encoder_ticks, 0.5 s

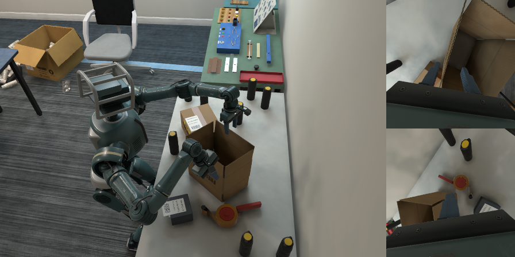R joints 106 54 -75 102 -95 99 87, 507 -271 373, 45 -2 -89, -59 -76 -27, 0. L joints 103 1 -72 41 -93 107 2, 582 31 348, 4 -9 -100, -64 -77 4, 51. Torso joints 351. Base. Camera 489 -1031 1496, -6 68 -73, 100 5 -4
3258,2665,1196,3211,963,3173,3041,0,3224,2060,1231,2510,993,3267,2066,51,351,0,0,2048

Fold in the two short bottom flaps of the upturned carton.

3236,2396,1147,2920,883,3103,3020,0,3308,2174,1072,2746,1195,3237,2749,110,352,0,0,2048
